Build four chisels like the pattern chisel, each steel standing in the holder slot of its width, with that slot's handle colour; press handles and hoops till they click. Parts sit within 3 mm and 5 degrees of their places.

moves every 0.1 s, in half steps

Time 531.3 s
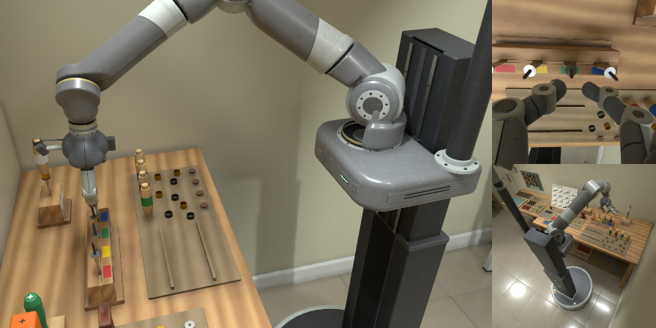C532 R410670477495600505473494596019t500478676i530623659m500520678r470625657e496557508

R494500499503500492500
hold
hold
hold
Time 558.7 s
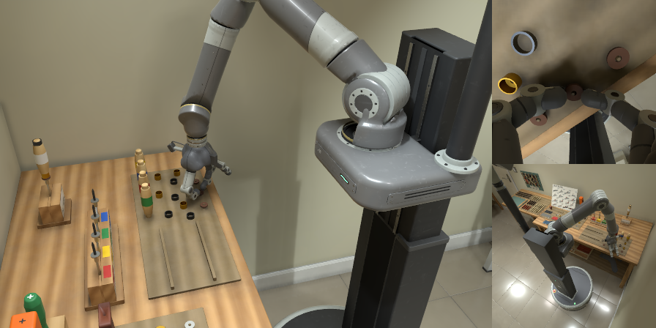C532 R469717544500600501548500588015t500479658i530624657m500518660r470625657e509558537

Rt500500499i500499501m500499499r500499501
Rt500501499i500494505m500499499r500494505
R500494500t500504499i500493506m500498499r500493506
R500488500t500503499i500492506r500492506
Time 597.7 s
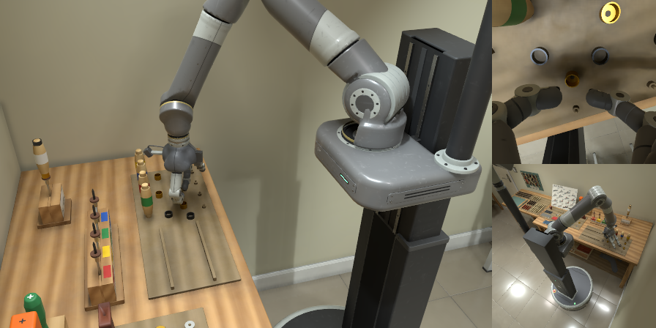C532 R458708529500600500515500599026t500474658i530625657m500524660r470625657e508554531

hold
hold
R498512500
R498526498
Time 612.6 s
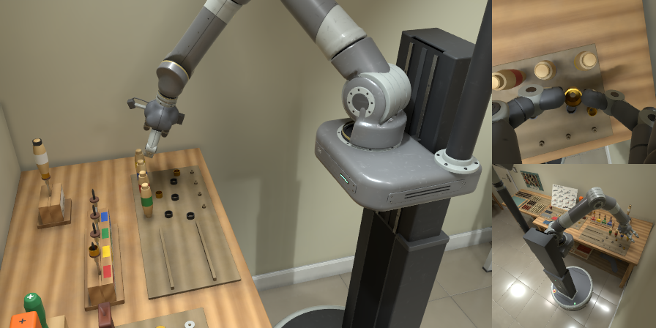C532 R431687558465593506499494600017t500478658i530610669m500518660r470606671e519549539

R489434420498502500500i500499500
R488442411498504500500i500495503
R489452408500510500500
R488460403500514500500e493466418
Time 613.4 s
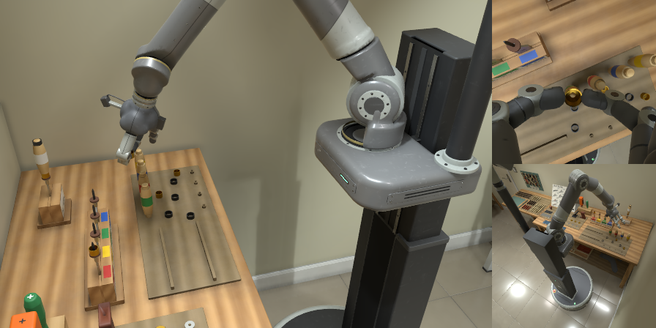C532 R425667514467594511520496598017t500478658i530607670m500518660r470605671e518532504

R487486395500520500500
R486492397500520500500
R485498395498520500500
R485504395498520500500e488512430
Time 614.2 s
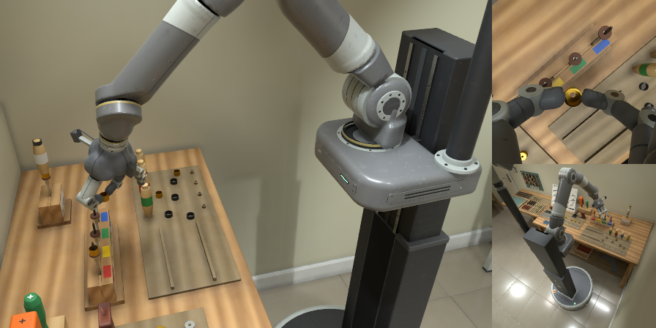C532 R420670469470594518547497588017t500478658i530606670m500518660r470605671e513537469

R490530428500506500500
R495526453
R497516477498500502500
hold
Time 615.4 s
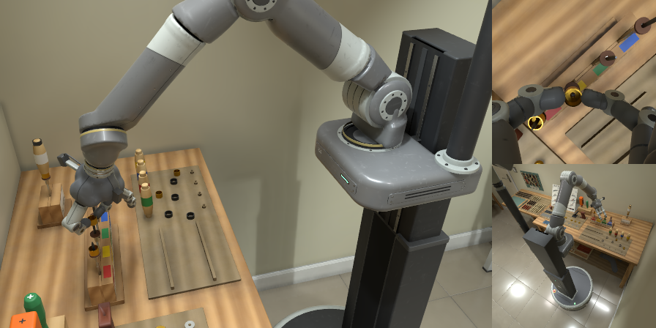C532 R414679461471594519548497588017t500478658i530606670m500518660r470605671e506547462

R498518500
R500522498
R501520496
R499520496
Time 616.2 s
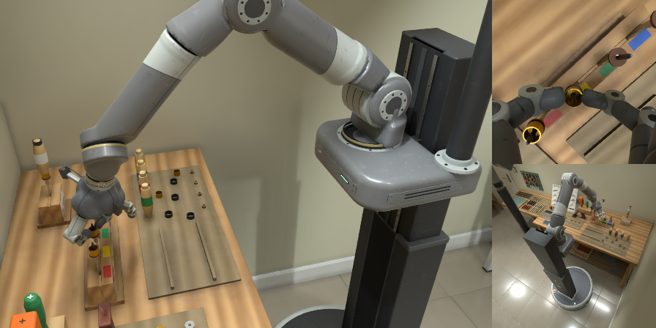C532 R414686460471594519548497588017t500478658i530606670m500519660r470605671e503551459

hold
hold
hold
Rt500501500m500498500
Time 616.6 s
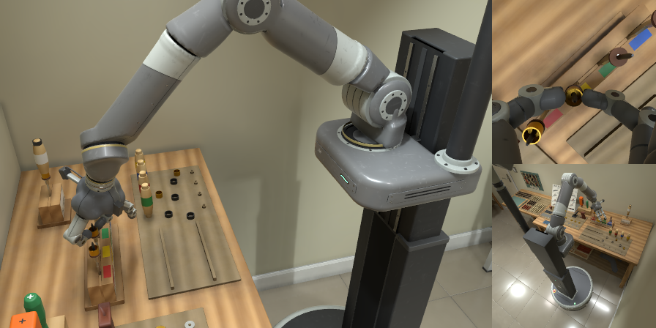C532 R414686460471594519548497588017t500478658i530606670m500519660r470605671e503552459

Rt500499500m500499500
Rt500498500m500501500
Rt500497500m500503500
Rt500496500m500504500
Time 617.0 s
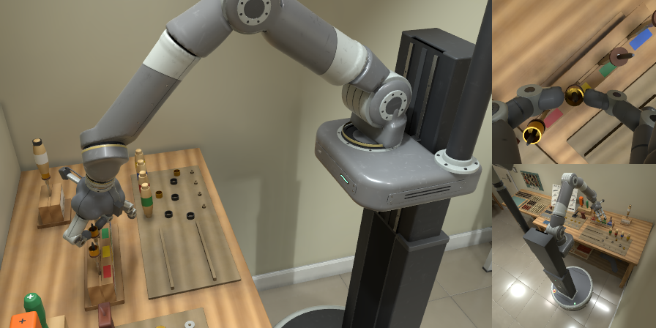C532 R414686460471594518548498588021t500476658i530606670m500521660r470605671e503551459

Rt500497500
hold
Ri500504497r500505497
Ri500507495r500508495
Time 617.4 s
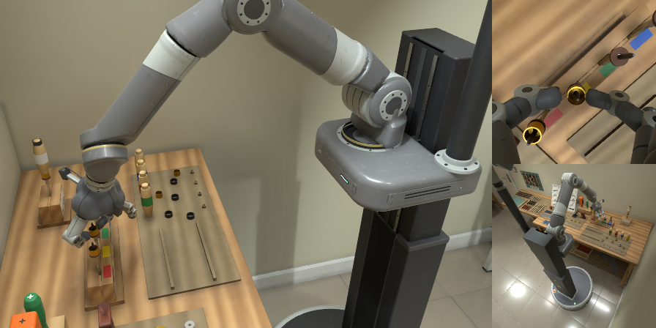C532 R414686460471594519548498588026t500474658i530608669m500524660r470607670e503552459

R500490502i500512492r500513491
R502468502i500511492r500512491e509480520
R506444515498500498500i500509493r500510492e518464531
R511426536i500506495r500507495e529452536
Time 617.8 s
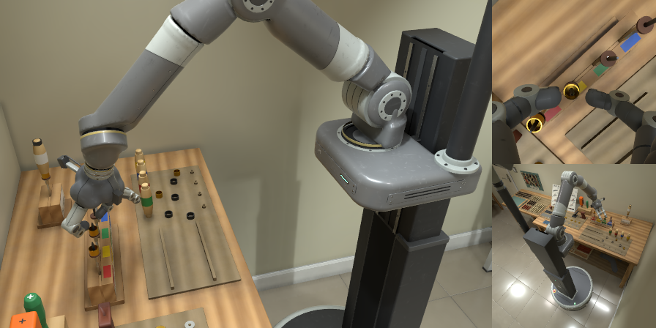C532 R414678462472594518548498588027t500473658i530621660m500524660r470621660e505547463

R518428559498502498500i500504496e534450547
R523444580497506495500i500503498r500502498
R527466595495508493500r500501499
R528484603493508493500
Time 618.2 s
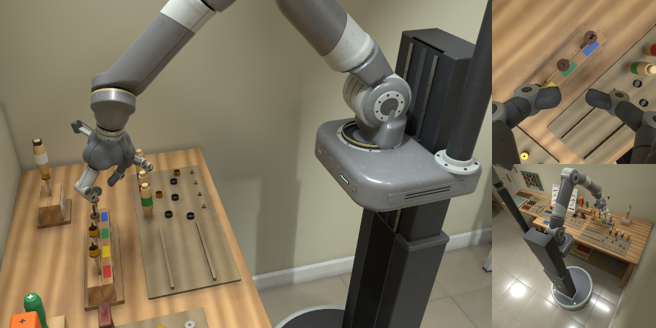C532 R419667478475595517551498586027t500473658i530625657m500524660r470624658e511537474

R530496603493510493500
R530504603493510491500
R532512602493510491500
R530518601493510491500e497502564
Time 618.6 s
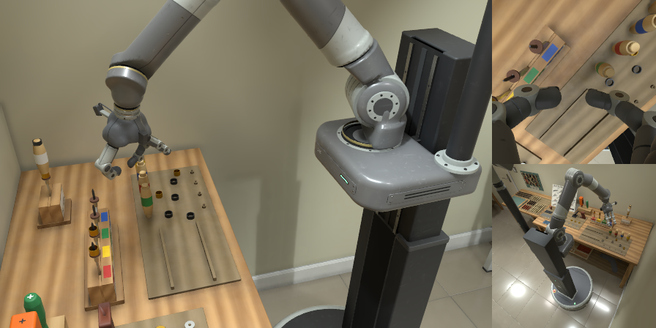C532 R427668503482598513558500581027t500473658i530625657m500524660r470625657e513535488

R530522603493512491500e495508566
R528526601493512493500e493512564
R528530599493510493500e491516561
R528532599493510493500e489522561
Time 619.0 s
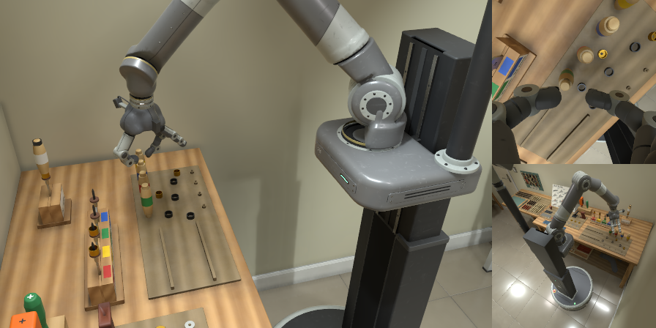C532 R432674523488599509564501577027t500473658i530625657m500524660r470625657e511538502

R529536597493510493500e489528563
R529540597495510491500e489532563
R527544595495510493500
R527546593495510493500
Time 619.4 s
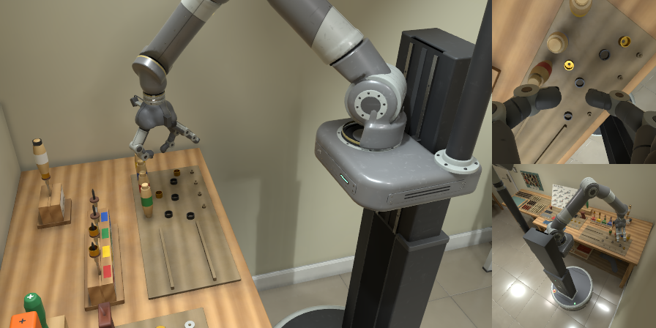C532 R439684547495600504570500571027t500473658i530625657m500524660r470625657e509545516

R527550591495510493500
R526556589495510493500
R525562582495508495500
R522568576
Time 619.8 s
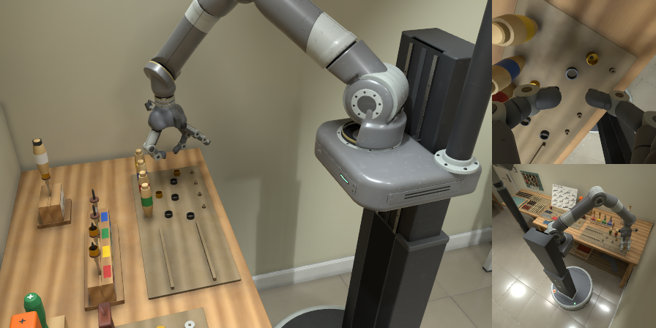C532 R445697565500600500575500566027t500473658i530625657m500524660r470625657e506556529

R518568559500502500500
R511558536
R506542517e495530521
hold
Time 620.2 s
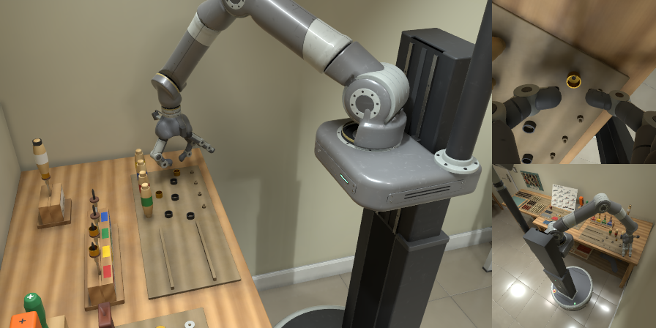C532 R447708572501600500575500566027t500473658i530625657m500524660r470625657e504566537

hold
hold
hold
hold
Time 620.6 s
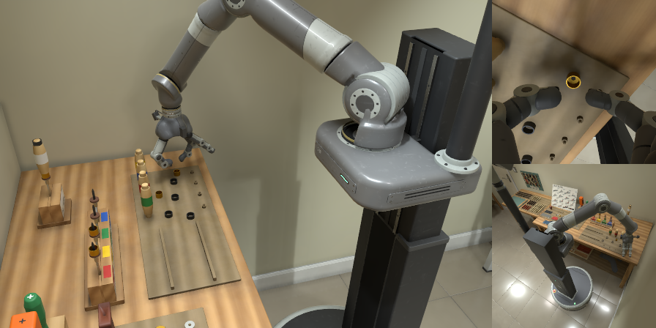C532 R447708573500600500575500566027t500473658i530625657m500524660r470625657e504566537

R502514498
R502528498
R502536498
R500536500
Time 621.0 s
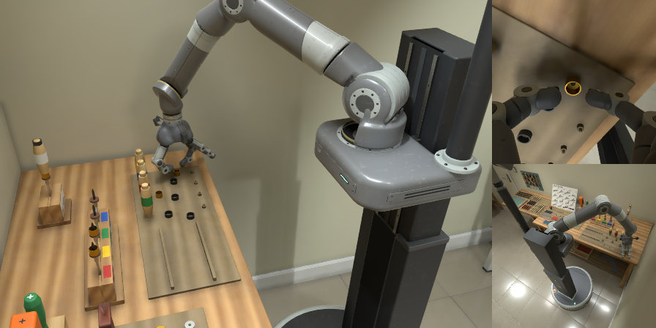C532 R448713572500600500575500566027t500473658i530625657m500524660r470625657e503569538

R500532500
R500524500
R500514500
R502508500
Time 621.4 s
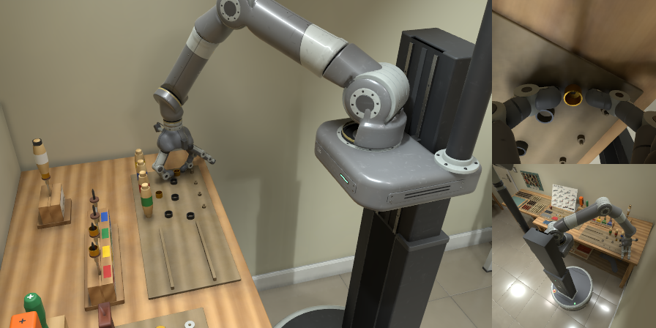C532 R448719572500600500575500566027t500473658i530625657m500524660r470625657e501574539

R500504500
hold
Rm500501500
hold
Rt500504500m500496500
Rt500505500m500495500
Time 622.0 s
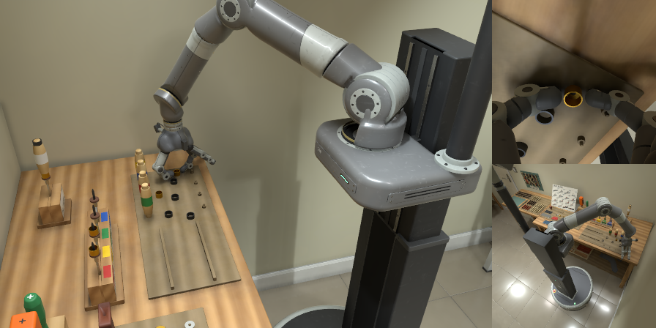C532 R448719572500600500575500566024t500475658i530625657m500522660r470625657e501574539

Rt500505500
Rt500504500m500495500
Rt500498500m500499500
Rt500499499i500498502m500497498r500497503
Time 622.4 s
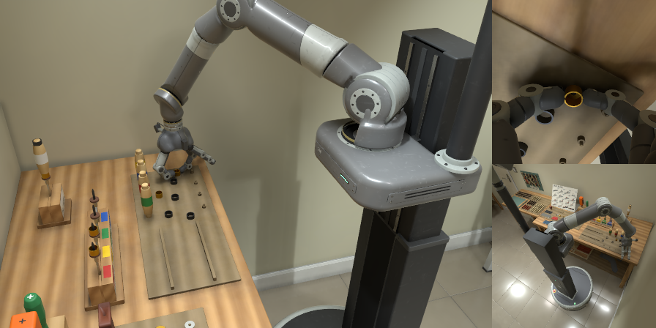C532 R448719572500600500575500566019t500477658i530625657m500519660r470625657e501574539

R500500500t500500499i500494505m500497498r500493506
R500494500t500503499i500493506m500496499r500493506
R500486500i500493506r500493506
R502472500i500493505r500493505
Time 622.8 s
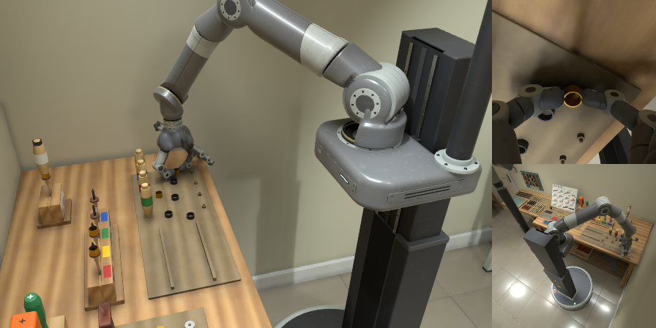C532 R448718572500600500575500566017t500477657i530618663m500518660r470618663e501573539

R501454496r500495504
R494434483m500496498
R487422466500498500500i500495503r500497502e516442472
R481422447500494500500i500494504r500500499
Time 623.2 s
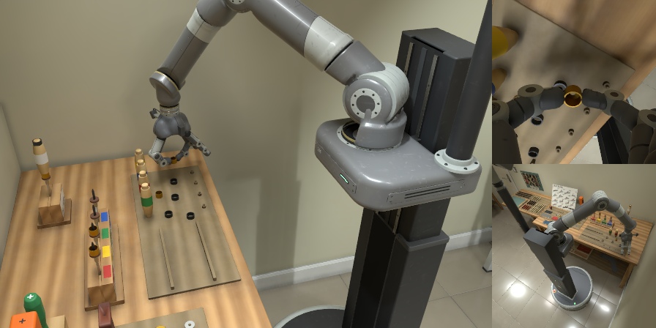C532 R446702567499600501574500567017t500477658i530610668m500518660r470612668e504563534

R477428434500490498500t500503499i500494504r500500499
R473436423498490498500r500497502
R471442419498490500500i500498501r500493504
R471448417500490500500
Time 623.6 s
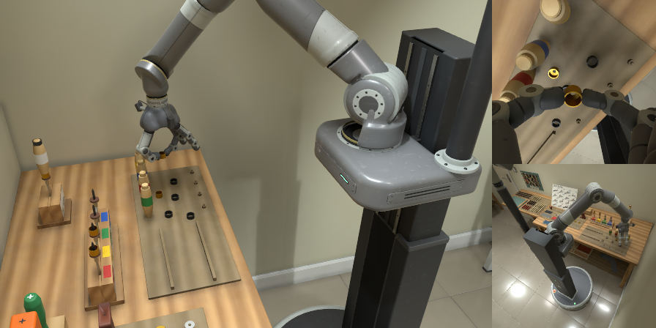C532 R440689550499600500569500572017t500478658i530606671m500518660r470607670e506552524

R471450417500488498500
R470456413500488498500e502478460
R468460413500488500500
R468462413498488500500
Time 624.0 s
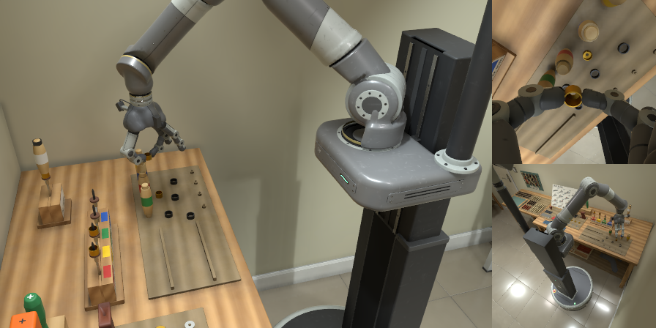C532 R434680534500600501563499578017t500478658i530605671m500518660r470605671e506546513

R469464409498488500500
R467468408500490500500
R467474408500490500500
R467478406500488500500
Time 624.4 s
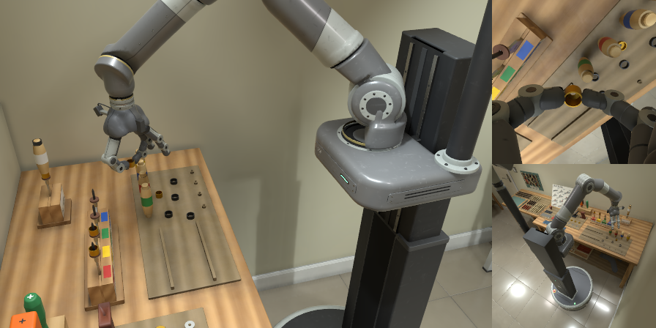C532 R427673513500600501556499583017t500478658i530605671m500518660r470605671e505544503

R467482406500490500500
R467490404498490500500
R465496404498490500500e480518467
R467506408500494500500e477524464
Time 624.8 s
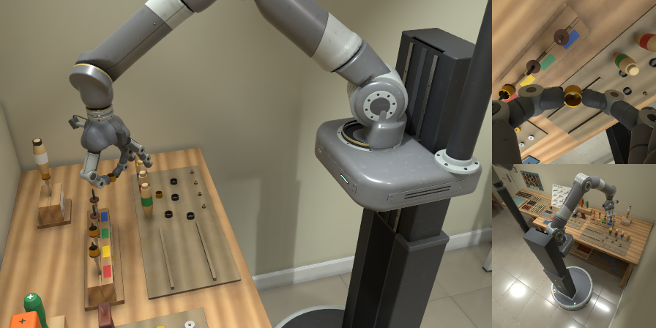C532 R419670489500600500549500587017t500478658i530605671m500518660r470605671e502546494

R470516415500496500500e475528462
R475524432e478528469
R484524453
R493514479
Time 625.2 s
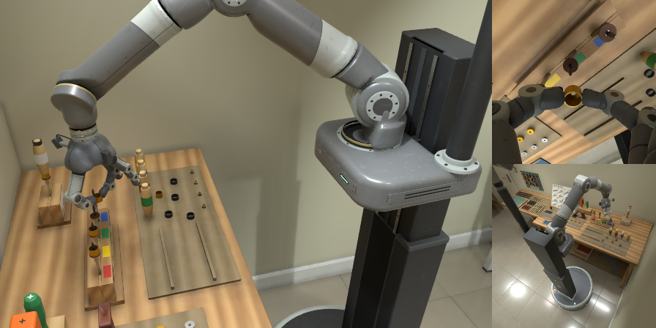C532 R414675476501600501548499588017t500478658i530605671m500518660r470605671e497552487

hold
hold
hold
R485510508498500502500
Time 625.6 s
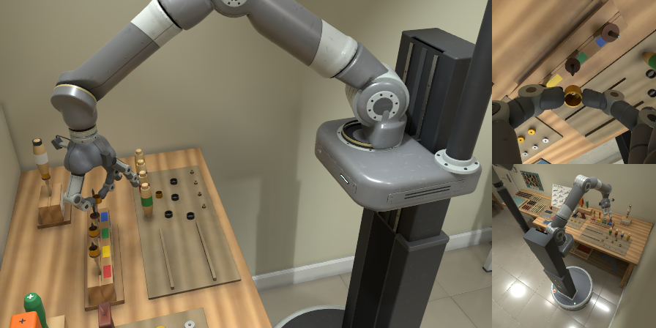C532 R414675476500600500548500588017t500478658i530605671m500518660r470605671e496553487

R472518514
R478518511
R492510503
R502508500
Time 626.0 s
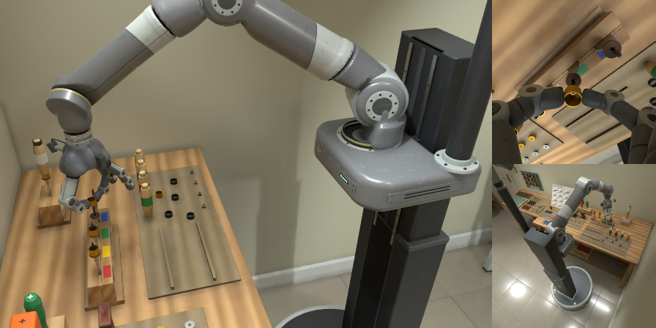C532 R410679478500600500548501588017t500478658i530605671m500518660r470605671e493557488

R502512500
R498518500
R497520495
R499520494
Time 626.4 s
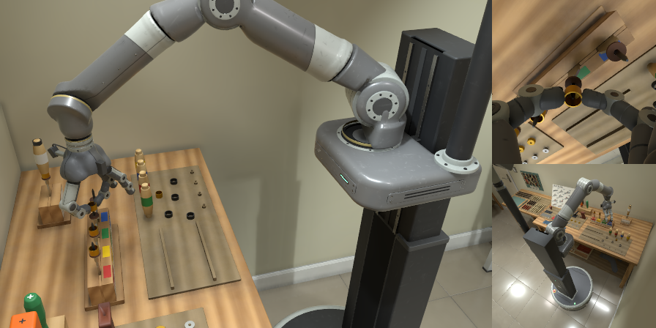C532 R410683477500600500548501588017t500478658i530605671m500518660r470605671e492559488

R499520496
R498518498
R498514498
R499508496
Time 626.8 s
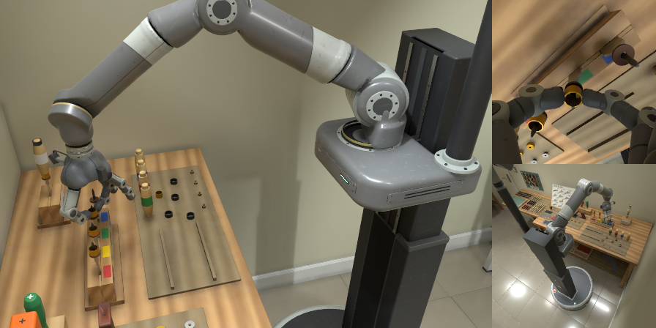C532 R409686477500600500548501588017t500478658i530605671m500518660r470605671e491561487

R500506498
hold
hold
hold
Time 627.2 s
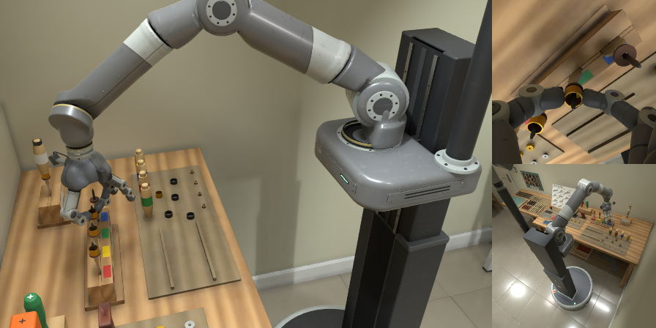C532 R409687477499600500548501588017t500478658i530605671m500518660r470605671e491562487

Rt500501500m500497499
Rm500499500
Rt500499500m500501500
Rt500498500m500502500
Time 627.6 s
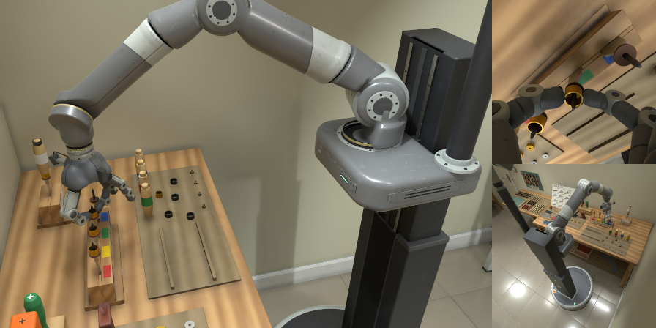C532 R409687477499600500548501588019t500477658i530605671m500520660r470605671e491562487

Rt500496500m500503500
Rt500496500m500503500
Rt500498500
hold
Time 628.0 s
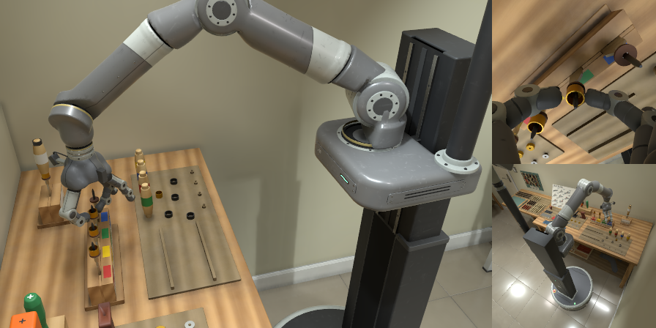C532 R409687477499600500548501588025t500474658i530605671m500523660r470605671e491562487

R500496500i500508495m500502500r500508495
R500478500i500513491r500513492
R502458502i500514490r500513491
R508438517i500511492r500511492
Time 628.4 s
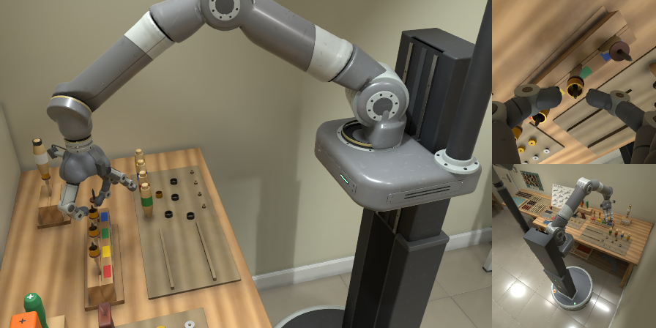C532 R410680477499600500548501588027t500474658i530619662m500524660r470618663e492559487

R517428537i500507494r500508494e531454525
R526436560e535452537
R531450579500498500500i500502498
R534466586500496500500r500502498
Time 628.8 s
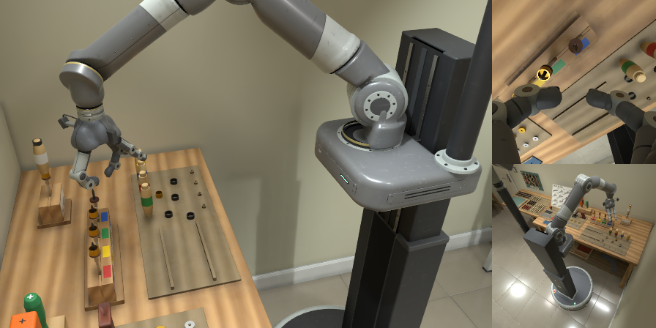C532 R415667492498600500547501588027t500474658i530624657m500524660r470623659e500548494

R538476588502492500500
R540486590502486502500
R539496592503480505500
R541508593503476507500
